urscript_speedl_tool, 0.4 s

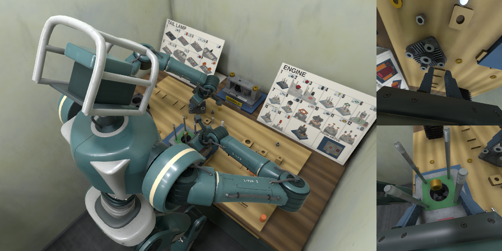R -49 846 622, -53 71 47, 65 -1 76, 81. L -26 860 859, -38 87 33, -66 0 -75, 25. Base. Camera 947, -5 77 64, 100 7 0

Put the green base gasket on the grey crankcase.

speedl(in_tool([0.000, 0.000, 0.000, 0.00, -0.01, 0.00]), a=5) # right
rq_move(39) # right
speedl(in_tool([0.000, 0.000, 0.000, 0.00, 0.00, 0.00]), a=5) # left
rq_move(196) # left
set_base([0.000, 0.000, 0.000])
